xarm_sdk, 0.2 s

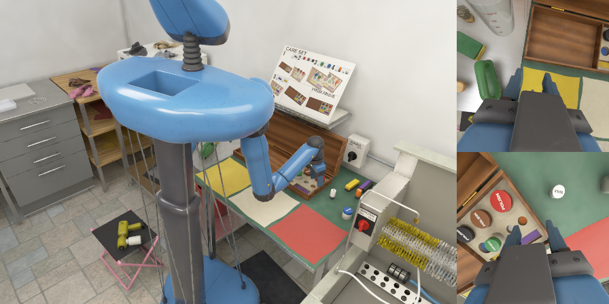R 450 -382 943, 15 -13 -98, -66 -75 -1, 54. L 442 129 1027, 54 -16 -83, -28 -96 0, 44. Base. Camera -844 -687 1949, 70 44 -56, 53 -85 0
right.set_servo_cartesian([450.0, -382.3, 942.6, -179.7, -11.4, -41.3])
right.set_gripper_position(485)
left.set_servo_cartesian([442.0, 129.3, 1026.9, 179.9, -34.3, -16.0])
left.set_gripper_position(402)
base.move(0.0, 0.0, 0.0)

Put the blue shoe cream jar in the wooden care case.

right.set_servo_cartesian([435.6, -414.7, 942.7, -180.0, -11.4, -48.3])
left.set_servo_cartesian([442.0, 129.1, 1027.0, 179.9, -34.3, -16.0])
base.move(0.2, 0.0, 0.0)
